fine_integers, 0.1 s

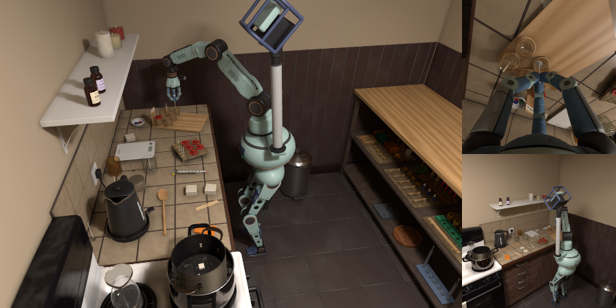R 486 -332 1069, 0 1 -100, -6 100 0, 0, tips 0 -6 147, 6 5 147, -8 5 147. Base. Camera 328 1704 2034, -8 -81 -57, -99 11 -2
48576,-33165,106913,-959,31354,80,0,0,-626,14707,575,512,14730,-847,490,14701,0,0,0

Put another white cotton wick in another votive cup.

48679,-36212,106673,-963,31333,-24,43,0,-449,14597,331,327,14530,-655,365,14593,5,-5,0
